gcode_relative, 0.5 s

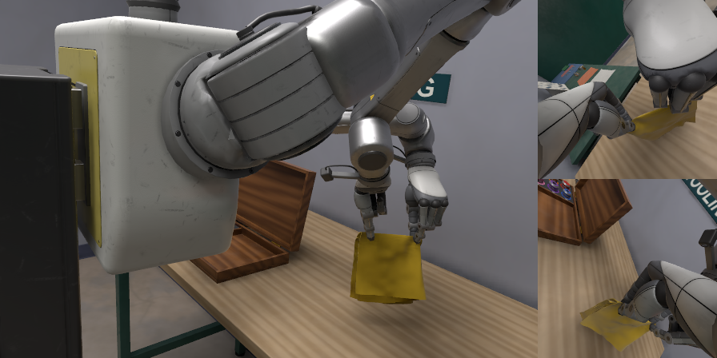R 547 4 201, 16 -16 -97, 69 72 0, 0, tips 17 40 135, 19 54 135, 7 48 68, -11 47 60. L 629 -51 199, -1 1 -100, 45 90 1, 0, tips 18 -49 134, 17 -63 135, 7 -49 68, -11 -46 60. Base. Camera -139 -579 534, 56 79 -26, 83 -56 7

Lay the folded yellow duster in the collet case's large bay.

T1 G91 G1 X-1.8 Y5.5 Z0.9 A-0.2 B-0.1 C0.0 S0.0
T2 G91 G1 X-1.8 Y5.5 Z1.3 A-0.2 B-0.1 C0.0 S0.0
M100 (base) -87.1 90.4 12.5
